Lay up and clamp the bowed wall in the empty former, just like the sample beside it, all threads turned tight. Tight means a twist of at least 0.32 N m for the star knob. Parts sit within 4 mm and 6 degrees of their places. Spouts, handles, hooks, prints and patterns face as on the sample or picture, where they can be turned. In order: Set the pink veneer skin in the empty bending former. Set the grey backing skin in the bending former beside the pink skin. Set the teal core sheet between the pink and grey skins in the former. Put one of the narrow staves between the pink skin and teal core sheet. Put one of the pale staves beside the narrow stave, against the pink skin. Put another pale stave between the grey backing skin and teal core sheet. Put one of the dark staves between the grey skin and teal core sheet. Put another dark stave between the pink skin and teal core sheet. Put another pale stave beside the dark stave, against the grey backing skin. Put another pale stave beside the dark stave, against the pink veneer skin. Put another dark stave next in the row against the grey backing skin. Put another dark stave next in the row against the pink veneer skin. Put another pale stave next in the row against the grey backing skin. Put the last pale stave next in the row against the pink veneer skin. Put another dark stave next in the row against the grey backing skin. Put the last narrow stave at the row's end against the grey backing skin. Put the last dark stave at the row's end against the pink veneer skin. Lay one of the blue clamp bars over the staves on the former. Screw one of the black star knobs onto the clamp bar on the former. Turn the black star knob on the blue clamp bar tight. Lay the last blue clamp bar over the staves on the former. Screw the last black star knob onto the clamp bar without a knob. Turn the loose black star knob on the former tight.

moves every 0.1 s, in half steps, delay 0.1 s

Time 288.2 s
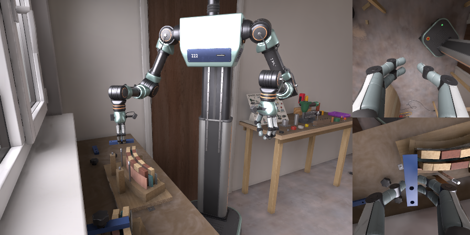C514 R432591503502600496526495404020t500481644i512519646m488519646e460537579 L592574469500600501468499595023t500521645i512481646m488481646e640533530

R529478408500496500500
R520494435
R512504461500498502500
R505506484
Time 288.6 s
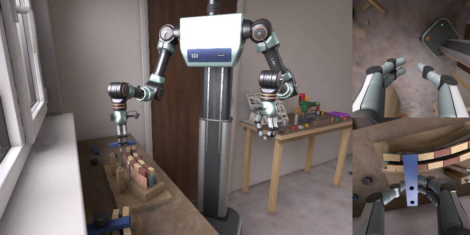C514 R438587483502600496529495404020t500481644i512519646m488519646e468538558 L592574469500600501467499595023t500521645i512481646m488481646e640533530

hold
R500498504498500500500
R500498504
hold
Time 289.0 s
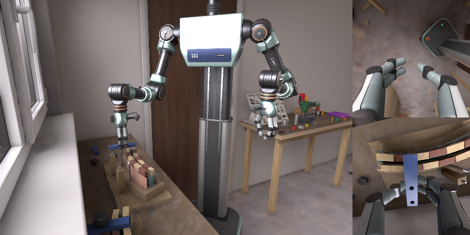C514 R439588480501600495529495405020t500481644i512519646m488519646e469538556 L592574470500600500468499595023t500521645i512481646m488481646e640533530

hold
hold
R500498502
hold
R500498504
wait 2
